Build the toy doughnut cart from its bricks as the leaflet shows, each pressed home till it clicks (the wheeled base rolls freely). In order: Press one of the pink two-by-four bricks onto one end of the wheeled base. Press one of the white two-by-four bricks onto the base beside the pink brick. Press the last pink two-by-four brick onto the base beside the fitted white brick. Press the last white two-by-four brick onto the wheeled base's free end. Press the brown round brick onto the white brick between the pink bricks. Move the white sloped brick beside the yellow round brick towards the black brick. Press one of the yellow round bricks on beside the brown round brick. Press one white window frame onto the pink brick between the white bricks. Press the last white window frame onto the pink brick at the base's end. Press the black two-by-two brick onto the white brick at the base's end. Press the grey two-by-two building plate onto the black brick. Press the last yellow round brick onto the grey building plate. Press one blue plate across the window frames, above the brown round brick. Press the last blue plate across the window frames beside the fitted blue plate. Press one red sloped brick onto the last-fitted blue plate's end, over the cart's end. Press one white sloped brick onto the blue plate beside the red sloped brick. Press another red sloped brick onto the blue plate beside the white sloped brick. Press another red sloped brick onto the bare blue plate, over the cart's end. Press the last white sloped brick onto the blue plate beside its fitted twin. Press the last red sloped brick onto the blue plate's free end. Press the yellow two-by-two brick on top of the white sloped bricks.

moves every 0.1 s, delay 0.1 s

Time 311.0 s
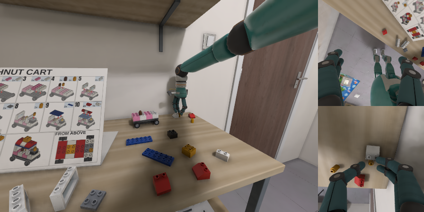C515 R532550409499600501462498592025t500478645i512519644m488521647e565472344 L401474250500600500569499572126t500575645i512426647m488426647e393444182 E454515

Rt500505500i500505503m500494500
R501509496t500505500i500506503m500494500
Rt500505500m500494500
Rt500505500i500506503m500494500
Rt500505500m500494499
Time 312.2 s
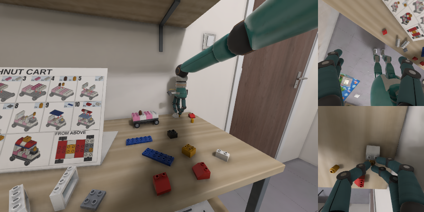C515 R532550408499600502461498592005t500491645i512520643m488507646e566472344 L401474250500600500569499572126t500575645i512426647m488426647e393444182 E454515

hold
R500498498
R498487497498499498500e498490500
R485478493499498499500t500502499i500500501m500497499
R471473488500497500500t500503499i500498500m500497499
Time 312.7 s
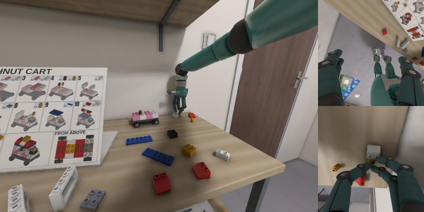C515 R532548407500600500461500592004t500493644i512522646m488506646e565470343 L401474250500600500569500572126t500575645i512426647m488426647e393444181 E454515

R460480482500495501500t500503499i500497499m500497499
R463489484500494502500t500500502i500497501m500499501
R480496492t500500502i500497501
Rt500500502
R501501500i500496500
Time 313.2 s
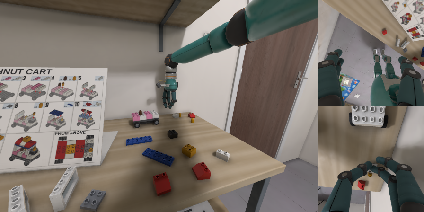C515 R516539401498600501454499589001t500494645i512519646m488505646e563466344 L401474250500600500569500572126t500575645i512426647m488426647e393444181 E454515

Ri500495500
R500500500t500496500i500492500m500505500 L500500500
R501500501t500487500i500502500m500512500
R504500502500501500500t500481500i500513500m500517500
R506501503500503500500t500479500i500517500m500519500
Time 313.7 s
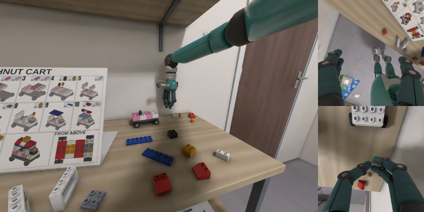C515 R516539401498600500454499589003t500490646i512513647m488509647e563466344 L401474250500600500569500572126t500575645i512426647m488426647e393444181 E454515

R507501504500504500500m500515500
R508501505500504499500
R510500505500505499500m500505500
R511501506500507499500
R511501507500508499500
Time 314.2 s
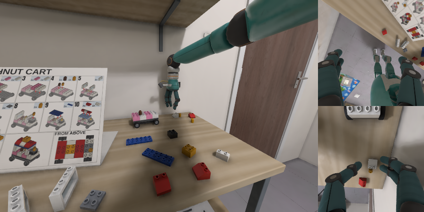C515 R520539403498600500460499592042t500469646i512529647m488529647e564466344 L401474250500600500569500572126t500575645i512426647m488426647e393444181 E454515

R510503506499507499500
R510504505499506499500
R508504504500505500500
R506505503500504500500
R504505502500503500500
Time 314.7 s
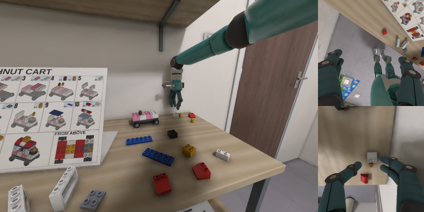C515 R526540406500600500472500596043t500469646i512529647m488529647e564468344 L401474250500600500569500572126t500575645i512426647m488426647e393444181 E454515

R502505501500502500500
hold
R500502500
hold
hold
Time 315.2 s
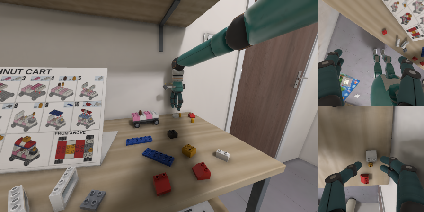C515 R527542407499600500475500597043t500469646i512529647m488529647e564469344 L401474250500600500569500572126t500575645i512426647m488426647e393444181 E454515

R500503500500501499500
R499507500
R499511500
R499514500
R499516500
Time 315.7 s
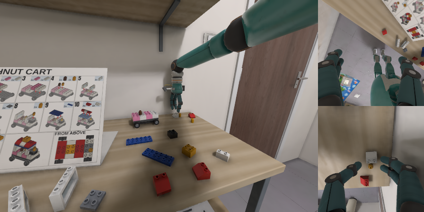C515 R527545407500600500476500597043t500469646i512529647m488529647e563470344 L401474250500600500569500572126t500575645i512426647m488426647e393444181 E454515

R500516500
R500514500
R500510500
R500506500
hold
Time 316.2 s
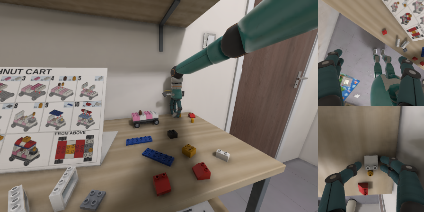C515 R527553407500600500476500597043t500469646i512529647m488529647e561474344 L401474250500600500569500572126t500575645i512426647m488426647e393444181 E454515

hold
Rt500504500i500496500m500496500
Rt500505500i500495500m500495500
Rt500505500i500495500m500495500
Rt500505500i500495500m500495500
Rt500505500i500495500m500495500
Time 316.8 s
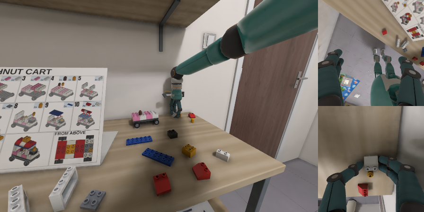C515 R527553407500600500476500597035t500474646i512525647m488525647e561475344 L401474250500600500569500572126t500575645i512426647m488426647e393444181 E454515

Rt500505500i500495500m500495500
Rt500501500i500499500m500499500
Rt500504499i500497499m500497499
Rt500507497i500495498m500495498
Rt500510497i500493498m500493498
Rt500509497
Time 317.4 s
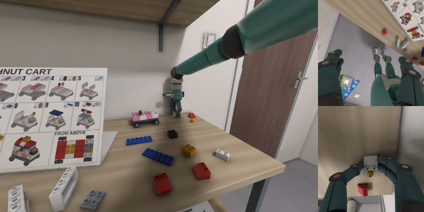C515 R527553407500600500476500597028t500477645i512522647m488522647e561475344 L401474250500600500569500572126t500575645i512426647m488426647e393444181 E454515

Rt500509497i500493498m500493498
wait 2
R500489500
R500478498500502500500
R499477488500510500500e516478497
R499483478500520500500
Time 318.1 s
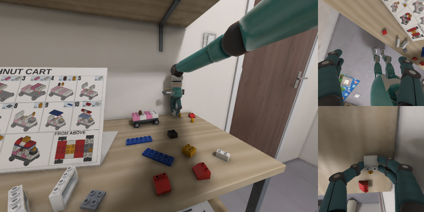C515 R527549407500600500477500597027t500478645i512522647m488522647e562472344 L401474250500600500569500572126t500575645i512426647m488426647e393444181 E454515

R499491476500527500500
R500497478500531500500
R499500480500533500500
R499501481500533500500
R499501482500533500500
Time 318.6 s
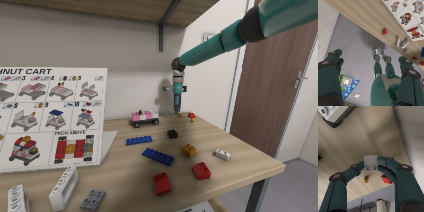C515 R526544395500600500527500596027t500478645i512522647m488522647e573464342 L401474250500600500569500572126t500575645i512426647m488426647e393444181 E454515

R499501482500533500500
R499501482500533500500
R500502482500534500500
R499502481500534500500e508493496
R499503480499532500500e505492497
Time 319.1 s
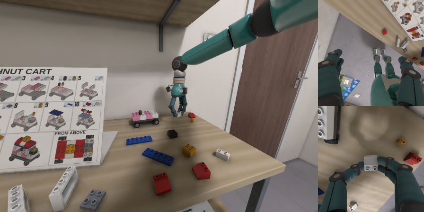C515 R526545385500600500578500562027t500478645i512522647m488522647e579461339 L401474250500600500569500572126t500575645i512426647m488426647e393444181 E454515

R499507481499529500500
R499510484500524500500
R500508491500514500500
R500503497500505500500
hold
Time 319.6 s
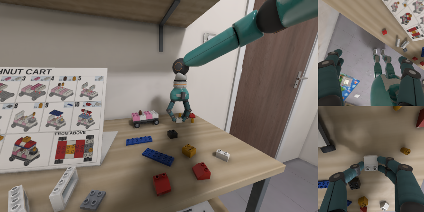C515 R525548376500600500598500521027t500478645i512522647m488522647e581459338 L401474250500600500569500572126t500575645i512426647m488426647e393444181 E454515

hold
R500505500
R500509500
R500510500
R500508501
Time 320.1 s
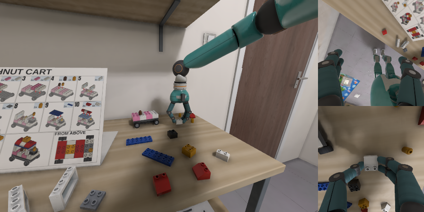C515 R525550376500600500598500520027t500478645i512522647m488522647e580460339 L401474250500600500569500572126t500575645i512426647m488426647e393444181 E454515

R501507501
R501504500
R500502500
hold
hold
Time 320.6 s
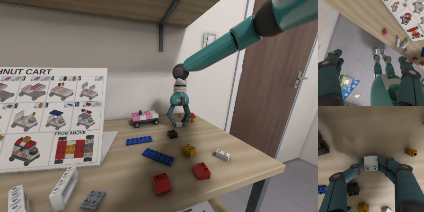C515 R525553376500600500598500520027t500478645i512522647m488522647e580461339 L401474250500600500569500572126t500575645i512426647m488426647e393444181 E454515

hold
Rt500504499i500496499m500496499
Rt500501500i500499500m500499500
Rt500499500i500502500m500502500
Rt500498500i500503500m500503500
Rt500496500i500504500m500504500
Rt500494500i500506500m500506500
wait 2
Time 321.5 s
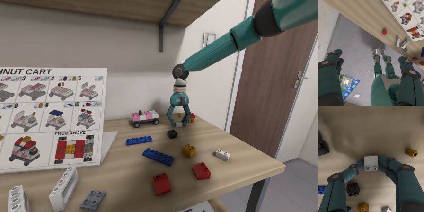C515 R525553376500600500598500520036t500473646i512526647m488526647e580461339 L401474250500600500569500572126t500575645i512426647m488426647e393444181 E454515

hold
Rt500499500
R500494500
R500482500
R502475508500494500500t500505500i500494500m500494500
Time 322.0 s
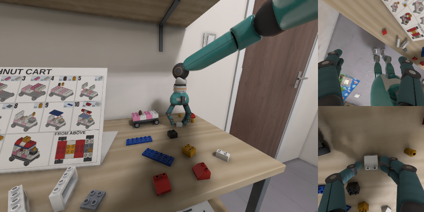C515 R525552376500600500598500520043t500470646i512530647m488530647e580461339 L401474250500600500569500572126t500575645i512426647m488426647e393444181 E454515

R506475522500484500500
R507481531500475500500t500505500
R508489531500469500500i500498500m500498500
R507494528500466500500t500504499i500497499m500497499
R507495527500465499500t500503500i500497500m500497500
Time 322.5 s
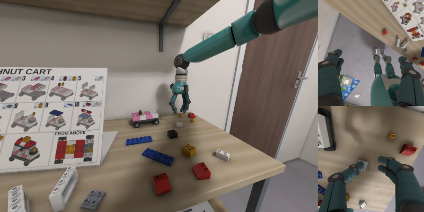C515 R528541389500600500582500557032t500475646i512524647m488524647e579460339 L401474250500600500569500572126t500575645i512426647m488426647e393444181 E454515

R507496528500465500500t500503499i500497499m500497499
R508496530500465500500t500501500i500498500m500498500e483507506
R507499528500469500500t500503499i500498499m500498499e481508506
R505504524500475500500t500499500i500501500m500501500e481511506
R505508516500483500500t500500501i500500501m500500501
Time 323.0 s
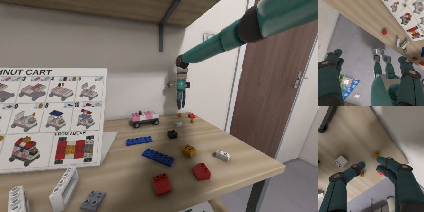C515 R532540404500600500535500594025t500479645i512521646m488521646e571464342 L401474250500600500569500572126t500575645i512426647m488426647e393444181 E454515

R502504507t500499501
hold
R500500500
hold
hold
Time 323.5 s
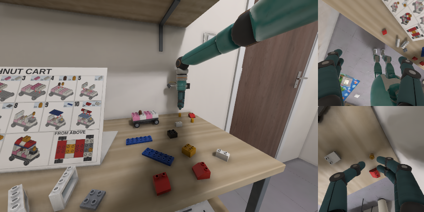C515 R533541407500600500525500597026t500478646i512521647m488521647e567466343 L401474250500600500569500572126t500575645i512426647m488426647e393444182 E454515

R499509500500496500500
R499518500500493500500
R499522500500494500500
R499519501500496500500
R499515500
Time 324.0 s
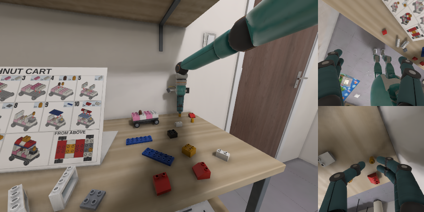C515 R533548407500600500517500598026t500478646i512521647m488521647e566470343 L401474250500600500569500572126t500575645i512426647m488426647e393444181 E454515

R500510500
hold
hold
R500500500t500504500i500495500m500495500
Rt500505500i500494500m500494500
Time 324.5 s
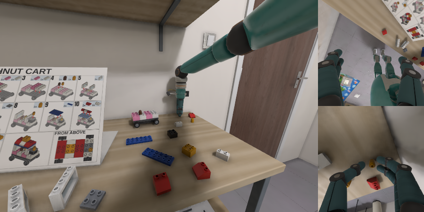C515 R533552407500600500516500599026t500478646i512521647m488521647e565472344 L401474250500600500569500572126t500575645i512426647m488426647e393444181 E454515

Rt500505500i500494500m500494500
Rt500505500i500494500m500494500
Rt500505500i500494500m500494500
Rt500505500i500494500m500494500
Rt500505500i500493499m500493499
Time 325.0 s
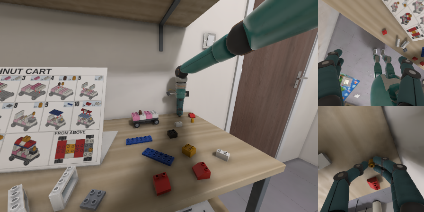C515 R533552407500600500516500599009t500486646i512512647m488512647e565472344 L401474250500600500569500572126t500575645i512426647m488426647e393444181 E454515

Rt500500499i500493499m500498499
Rt500504498i500496498m500495498
Rt500509496i500495497m500493497
Rt500510496
hold
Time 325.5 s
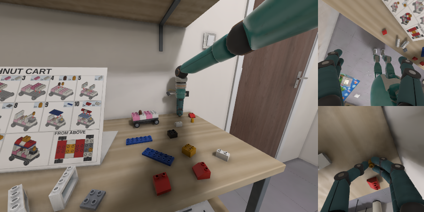C515 R533552407500600500516500599005t500487645i512508646m488510647e565472344 L401474250500600500569500572126t500575645i512426647m488426647e393444182 E454515

hold
R500489500t500508497
R497478499m500493497
R485471494501496500500
R472469488500490500500
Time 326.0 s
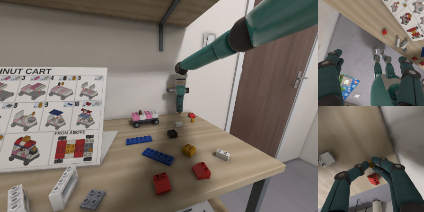C515 R531546407500600500516500599005t500488645i512508646m488510647e566470343 L401474250500600500569500572126t500575645i512426647m488426647e393444181 E454515

R461473484500484500500t500508497m500492497e490485501
R453479482500479500500t500509497
R451482480500475499500i500495498
R451483479500472499500m500491496
R451482480500472500500t500509496
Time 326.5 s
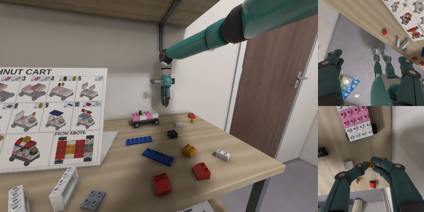C515 R508533397501600501479499598004t500488645i512508646m488510647e560464344 L401474250500600500569500572126t500575645i512426647m488426647e393444181 E454515

R451484480500473500500
R452490481500477500500i500494498e469496500
R456497482500481500500
R469507487500486500500t500509496m500490496
R484514493500492500500t500510496
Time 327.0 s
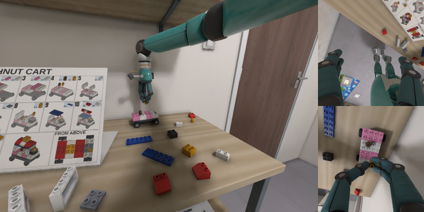C515 R483528387501600501439499579004t500488645i512508646m488510647e545462344 L401474250500600500569500572126t500575645i512426647m488426647e393444182 E454515

R495511498500496500500
R499503500500499501500
hold
hold
R500508498501500502500
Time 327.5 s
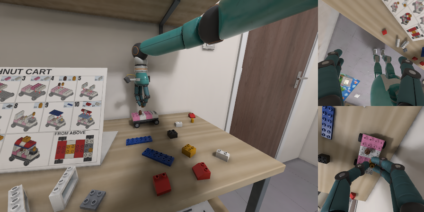C515 R481531386500600502435499576004t500488645i512508646m488510647e542464344 L401474250500600500569500572126t500575645i512426647m488426647e393444181 E454515

R500516497502500504500
R501515498
R500510500
R500507500
R500505500
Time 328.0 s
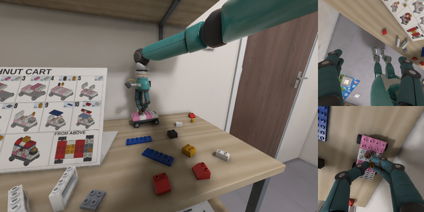C515 R481538385497600503435495576004t500488645i512508646m488510647e545467344 L401474250500600500569500572126t500575645i512426647m488426647e393444181 E454515

R500504501
R500503500 L500500500
hold
hold
R500503500
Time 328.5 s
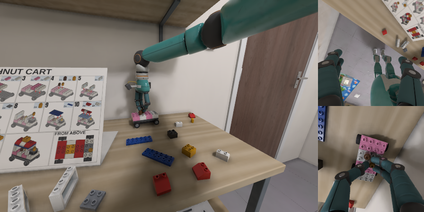C515 R481539385497600503435495576004t500488645i512508646m488510647e545468344 L401474250500600500569500572126t500575645i512426647m488426647e393444181 E454515

R500505500
R500506500
R500506500
hold
R501505500
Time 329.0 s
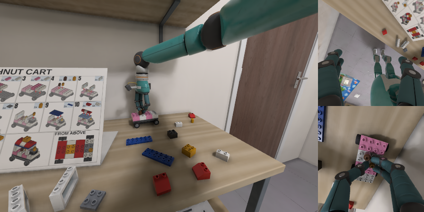C515 R480540385496600504435495576004t500488645i512508646m488510647e544468345 L401474250500600500569500572126t500575645i512426647m488426647e393444182 E454515

hold
hold
R501502500
R501501500t500507497i500496499m500492497
R500501500t500503499i500498499m500497499
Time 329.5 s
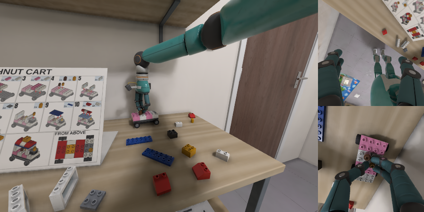C515 R481540385497600504435495576004t500488645i512508646m488510647e545468344 L401474250500600500569500572126t500575645i512426647m488426647e393444182 E454515

Rt500499500i500501500m500501500
Rt500498500i500502500m500502500
R500501500t500497500i500503500m500503500
Rt500496500i500505500m500504500
Rt500494500i500509500m500507499
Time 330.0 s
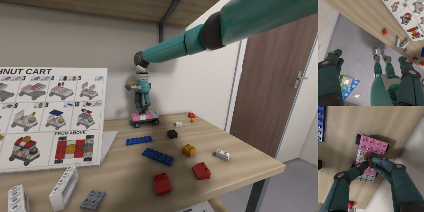C515 R481540385497600503435495576010t500485645i512511647m488514647e545468344 L401474250500600500569500572126t500575645i512426647m488426647e393444181 E454515

Rt500496500m500505499
Ri500504500m500503500
hold
R500498500
R500487500m500499500
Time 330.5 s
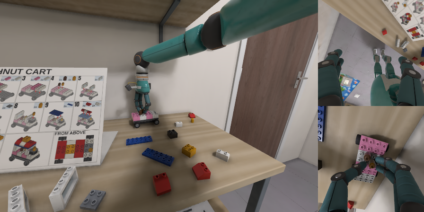C515 R481540385497600503435495576020t500481645i512518647m488519647e545468344 L401474250500600500569500572126t500575645i512426647m488426647e393444181 E454515

R501475497t500496500i500504500m500503500
R508471481e520479499
R514473463
R520481451500499500500
R521490445500496500500
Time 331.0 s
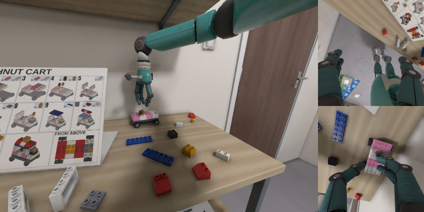C515 R485527374496600504435495576027t500477645i512522647m488521647e553461344 L401474250500600500569500572126t500575645i512426647m488426647e393444181 E454515

R517494442500491499500
R510496441499485499500
R500497441499479499500e504493498
R490498440499475499500e489495501
R479499443499473498500
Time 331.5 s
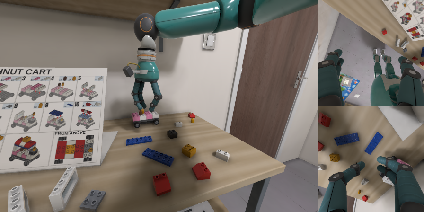C515 R490524343496600504417495556028t500477645i512522647m488522647e566455342 L401474250500600500569500572126t500575645i512426647m488426647e393444181 E454515

R471501447499472498500
R464501450499472498500
R461502453499472499500
R459503455498473499500e444505495
R459506456499475499500
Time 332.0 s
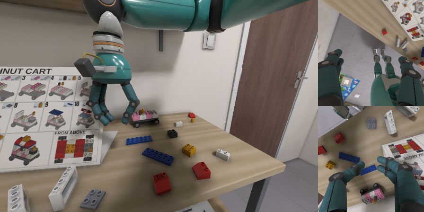C515 R472525315498600502400498506028t500477645i512522647m488522647e544457343 L401474250500600500569500572126t500575645i512426647m488426647e393444182 E454515

R461513459499478499500
R465520463499482499500
R476523475499488500500
R488522487500494500500
R496514495
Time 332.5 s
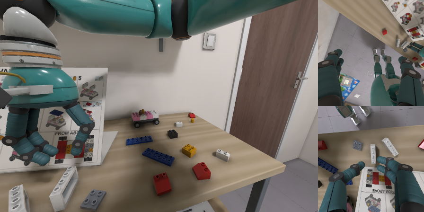C515 R455534296501600500404501474028t500477645i512522647m488522647e517464337 L401474250500600500569500572126t500575645i512426647m488426647e393444181 E454515

R499505499
R500500500499500501500
hold
R500500500500500500500
R500502501
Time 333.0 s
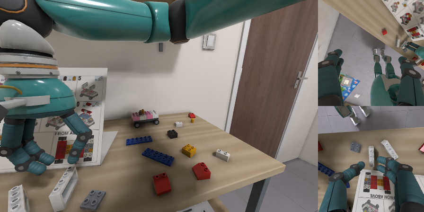C515 R454536295500600500404500473028t500477645i512522647m488522647e515466336 L401474250500600500569500572126t500575645i512426647m488426647e393444181 E454515

R499510501
R499518500e498507499
R499521499e497509499
R499520500e498510499
R500516500
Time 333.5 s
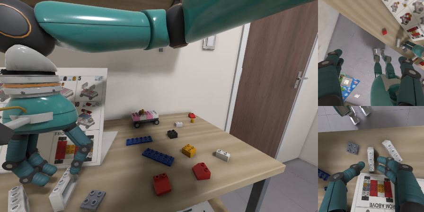C515 R454544295500600500404500473028t500477645i512522647m488522647e514469336 L401474250500600500569500572126t500575645i512426647m488426647e393444181 E454515

R500510500
hold
hold
Rt500504500i500496500m500495500
R500500500t500505500i500495500m500494500
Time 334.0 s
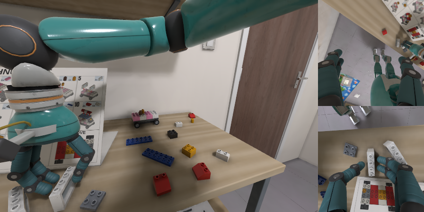C515 R454548295500600500404500473028t500477645i512522647m488522647e514472335 L401474250500600500569500572126t500575645i512426647m488426647e393444181 E454515

Ri500495500
Rt500505500i500495500m500494500
Rt500505500i500495500m500494500
Rt500505500i500495500m500494500
Rt500499500i500495500m500499499
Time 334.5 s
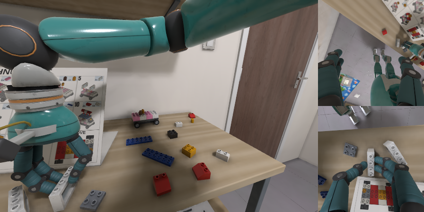C515 R454548295500600500404500473013t500484646i512515647m488514647e514472335 L401474250500600500569500572126t500575645i512426647m488426647e393444181 E454515

Rt500508497i500494498m500493497
Rt500516492i500489495m500487494
Rt500523488i500485492m500483492
Rt500522489i500485493
Rm500482492
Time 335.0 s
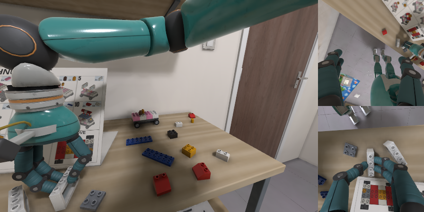C515 R454548295500600500404500473010t500486644i512513646m488512646e514472335 L401474250500600500569500572126t500575645i512426647m488426647e393444181 E454515

hold
hold
R500488500
R502475502
R514467511
R527468522500499500500
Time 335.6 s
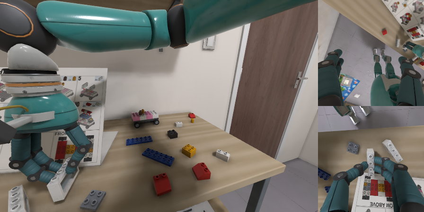C515 R455541296500600500404500473010t500486644i512513646m488512646e515469336 L401474250500600500569500572126t500575645i512426647m488426647e393444181 E454515

R537473531
R543481535499498500500e555483514
R542487540499498500500e558485510
R537489545500498501500e556488505
R530492549500497500500
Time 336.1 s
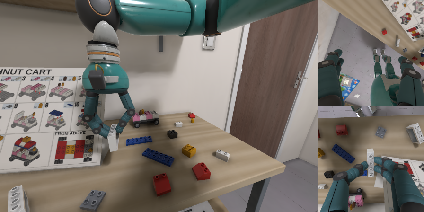C515 R475529315499600499405499470010t500486644i512513646m488512646e541460343 L401474250500600500569499572126t500575645i512426647m488426647e393444181 E454515

R524495554500497500500
R517497557500498500500
R512498558500498501500
R508499559500497501500
R505500559500497500500
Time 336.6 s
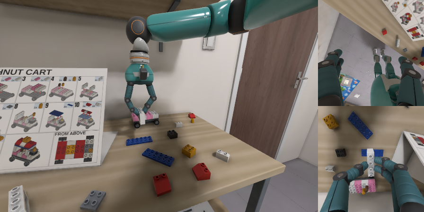C515 R486527345497600499406497466010t500486644i512513646m488512646e560458343 L401474250500600500569500572126t500575645i512426647m488426647e393444181 E454515

R503501560501498500500e494502501
R502502559501498500500
R501502557
R502504552500498501500
R501509540
